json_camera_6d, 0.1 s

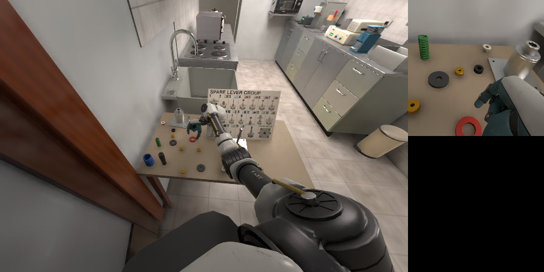R -70 -6 846, -26 83 49, -77 -48 41, 36, tips 15 11 124, 15 82 125, 7 43 74, -10 40 66, -21 39 60. Base. Head -29 46. Camera 672, 2 -67 -75
{"arm": {"position": [-0.070, -0.006, 0.846], "rotation": [-0.579, 0.277, -0.767, -0.774, -0.483, 0.410], "gripper": 0.036, "thumb": [0.015, 0.011, 0.124], "index": [0.015, 0.082, 0.125], "middle": [0.007, 0.043, 0.074], "ring": [-0.010, 0.040, 0.066], "little": [-0.021, 0.039, 0.060]}, "base": [0.000, 0.000, 0.000], "head": [-0.499, 0.800]}

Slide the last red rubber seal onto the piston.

{"arm": {"position": [-0.070, 0.006, 0.859], "rotation": [-0.579, 0.276, -0.767, -0.773, -0.483, 0.410], "gripper": 0.036, "thumb": [0.015, 0.011, 0.124], "index": [0.015, 0.082, 0.125], "middle": [0.007, 0.043, 0.074], "ring": [-0.010, 0.041, 0.066], "little": [-0.021, 0.039, 0.059]}, "base": [0.000, 0.000, 0.000], "head": [-0.498, 0.800]}
